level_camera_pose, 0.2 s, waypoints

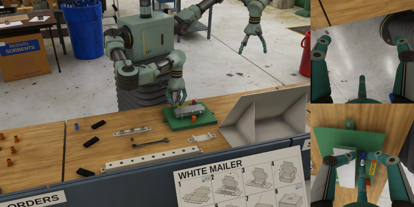R 83 723 1186, -2 99 -10, 19 10 98, 30, tips 0 -23 147, 20 12 146, -20 11 146. L 527 554 1491, 0 100 0, -83 0 -56, 142, tips 0 82 147, 71 -41 147, -71 -41 147. Base. Camera 788, -2 52 86, 100 3 0
R521681547498599490519510598030t500500500i500500500m500500500 L632638623500600500417500444142t500500500i500500500m500500500 B500500500

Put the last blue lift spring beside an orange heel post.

R521679547498599490519510598030i501500500m499500500
